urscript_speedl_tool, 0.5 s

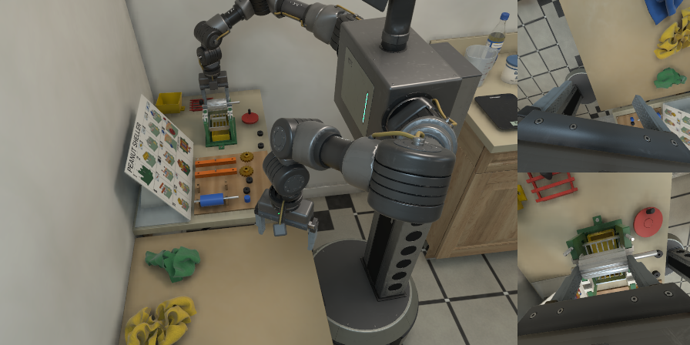R -225 918 1366, 0 100 0, 100 0 9, 80. L 21 745 545, 0 100 0, -92 0 40, 110. Base. Camera 1059, -4 70 71, 100 6 0

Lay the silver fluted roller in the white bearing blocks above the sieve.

speedl(in_tool([0.000, 0.000, 0.033, 0.00, 0.00, 0.00]), a=5) # right
rq_move(94) # right
speedl(in_tool([0.000, 0.000, 0.000, 0.00, 0.00, 0.00]), a=5) # left
rq_move(0) # left
set_base([0.000, 0.000, 0.000])
